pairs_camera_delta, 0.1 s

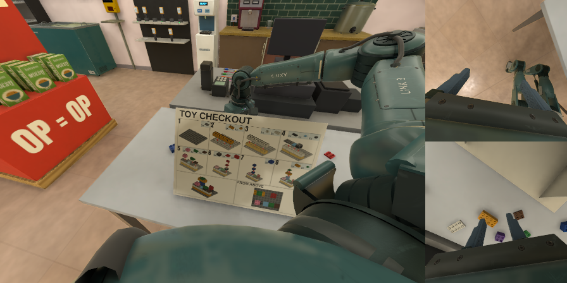R 98 -55 617, -1 71 71, -83 39 -40, 45. L -462 231 131, 0 71 70, 88 -33 34, 110. Base. Head -29 45. Camera 504, 0 -71 -70

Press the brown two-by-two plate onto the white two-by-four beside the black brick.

R: position x=+0 y=+0 z=+0 rotation rx=+0.1 ry=+0.0 rz=+0.0 | L: position x=+0 y=+0 z=+0 | base forward=+7 left=+19 turn_left=+4.4 | head pan=+0.1 tilt=+0.0
